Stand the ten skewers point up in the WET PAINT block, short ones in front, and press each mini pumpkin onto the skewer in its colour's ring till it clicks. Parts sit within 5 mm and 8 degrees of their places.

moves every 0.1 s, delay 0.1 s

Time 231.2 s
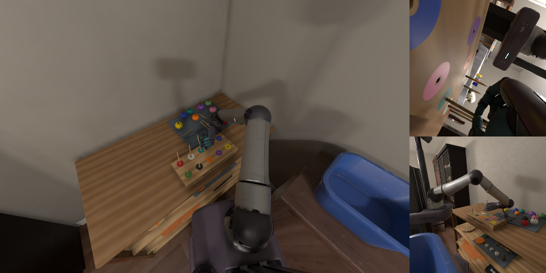C551 R492663370411530466536504407000t518538606i519553608m507545565r490543557l478541552e552589348 E492550

R500499499
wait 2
R500501500
R501503500
R501504500
hold
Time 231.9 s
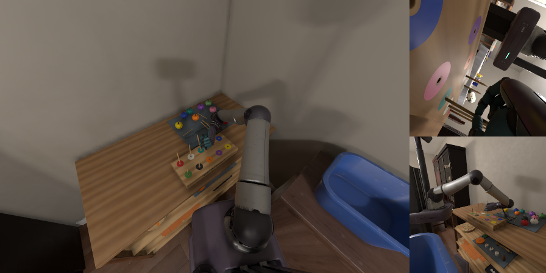C551 R492664370411530466536504407000t518538606i519553608m507545565r490543557l478541552e552590348 E492550

R500501499
Re503503500
hold
hold
hold
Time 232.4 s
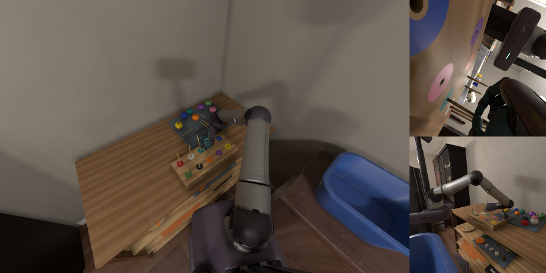C551 R492664370411530466536504407000t518538606i519553608m507545565r490543557l478541552e553590348 E492550

hold
R503502500501500498500
R506505500502500495500
R506509500503500493500
R504512500503500492500
R502513500503500492500
